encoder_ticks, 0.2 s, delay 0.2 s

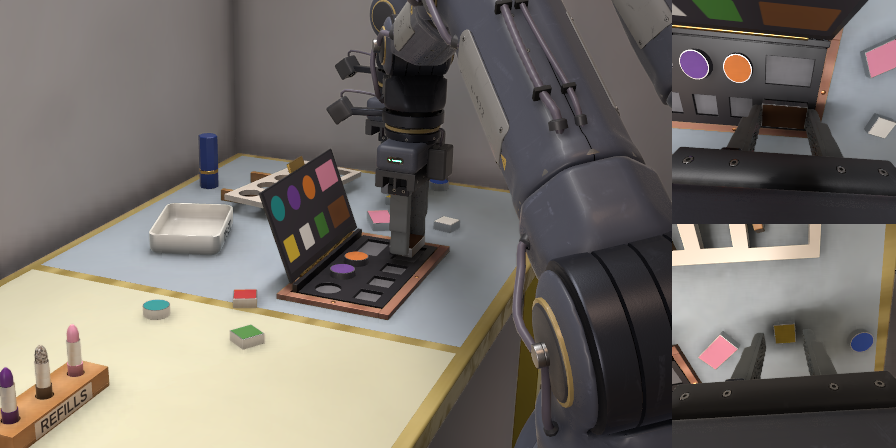R joints 9 41 -16 73 -10 61 -17, 541 -403 834, 0 0 -100, 1 -100 0, 41. L joints -51 72 -4 55 -10 69 62, 437 -230 830, 0 1 -100, 14 -99 -1, 48. Torso joints 420. Camera -68 796 1259, 48 -81 -34, -86 -51 2
2156,2510,1869,2873,1936,2740,1851,41,1472,2862,2005,2677,1930,2833,2752,48,420

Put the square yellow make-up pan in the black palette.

2162,2524,1869,2877,1938,2721,1854,34,1472,2870,2005,2680,1930,2822,2755,44,420
